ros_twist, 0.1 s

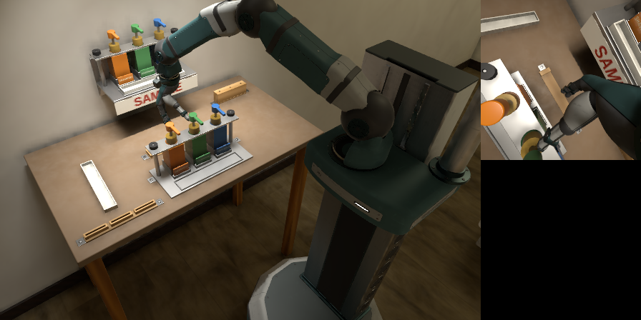R 253 -557 975, -17 54 -83, 25 -79 -56, 96, tips 15 -12 123, 21 106 124, 4 107 125. Base. Camera 709 362 1720, -46 -58 -67, -79 61 2

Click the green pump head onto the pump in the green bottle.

twist: {linear: {x: -0.009, y: 0.021, z: -0.056}, angular: {x: 0.00, y: 0.00, z: 0.00}}
gripper: {position: 0.096}
thumb: {thumb_x: 0.000, thumb_y: 0.000, thumb_z: 0.000}
index: {index_x: 0.000, index_y: 0.000, index_z: 0.000}
middle: {middle_x: 0.000, middle_y: 0.000, middle_z: 0.000}
cmd_vel: {linear: {x: 0.000, y: 0.000}, angular: {z: 0.00}}
